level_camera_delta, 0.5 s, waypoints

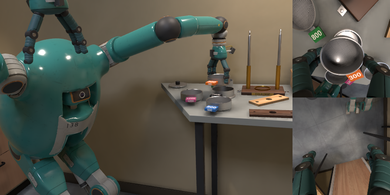R -217 67 662, 0 100 0, 59 0 81, 126, tips 0 -75 146, 12 74 147, -12 74 147. L 309 298 1241, 0 100 1, 32 1 -95, 91, tips 0 57 145, 12 -51 147, -12 -52 147. Base. Camera 382, -2 28 96, 100 8 0

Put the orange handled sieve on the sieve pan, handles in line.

R500500500 L505510487500501500485t500464497i500529496m500530497
